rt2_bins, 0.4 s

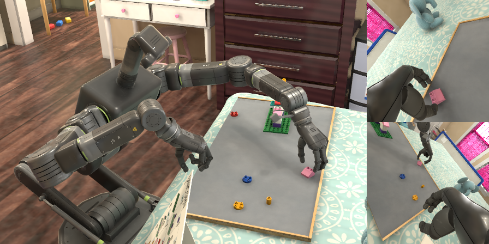R 558 -232 193, 2 -1 -100, 74 68 1, 28, tips 15 25 124, 24 68 126, 6 68 125, -10 40 66, -21 39 60. L 789 127 58, 0 0 -100, -91 40 0, 47, tips 15 -16 124, 24 -78 126, 6 -78 125, -10 -41 65, -21 -39 59. Base. Camera 1180 -1218 1000, -48 73 -49, 85 52 -5

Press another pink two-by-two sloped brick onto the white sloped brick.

0 128 128 128 128 128 128 181 128 128 128 128 128 128 128 128 128 128 128 128 128 128 128 128 129 127 128 128 128 132 128 128 128 128 128 128 128 128 128 128 128 128 128 128 128 128 128 128
